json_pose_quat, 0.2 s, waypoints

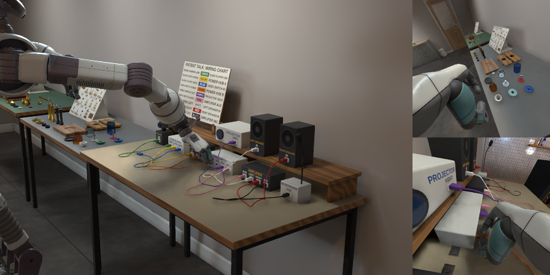R 874 -322 821, 37 -6 -93, -16 -99 -1, 0, tips 21 44 133, 27 70 137, 9 56 78. L 568 513 1037, 25 0 -97, 0 -100 0, 11, tips 24 -36 133, 26 -80 135, 8 -54 93. Base. Camera -507 -2199 1571, 57 78 -26, 81 -59 0
{"right": {"position": [0.874, -0.322, 0.821], "rotation": [0.013, 0.978, -0.082, 0.192], "gripper": 0.000, "thumb": [0.021, 0.044, 0.133], "index": [0.027, 0.070, 0.137], "middle": [0.009, 0.056, 0.078]}, "left": {"position": [0.568, 0.513, 1.037], "rotation": [0.002, 0.992, -0.001, 0.124], "gripper": 0.011, "thumb": [0.024, -0.036, 0.133], "index": [0.026, -0.080, 0.135], "middle": [0.008, -0.054, 0.093]}, "base": [0.000, 0.000, 0.000]}

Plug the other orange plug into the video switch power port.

{"right": {"position": [0.873, -0.322, 0.821], "thumb": [0.029, 0.070, 0.118], "index": [0.033, 0.043, 0.116]}, "left": {"position": [0.569, 0.513, 1.036], "index": [0.025, -0.080, 0.136]}}
